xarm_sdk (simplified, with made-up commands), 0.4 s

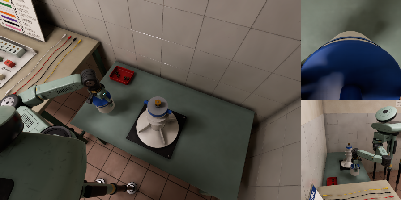R 572 3 126, 0 0 -100, -35 -94 1, 108. Base. Camera 129 -365 1029, 47 8 -88, 11 -99 -3
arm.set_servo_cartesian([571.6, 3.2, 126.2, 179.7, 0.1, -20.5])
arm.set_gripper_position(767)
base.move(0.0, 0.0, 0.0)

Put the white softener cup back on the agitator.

arm.set_servo_cartesian([555.6, -58.0, 211.2, 179.8, 0.1, -20.5])
arm.set_gripper_position(708)
base.move(-0.1, -0.2, 0.0)
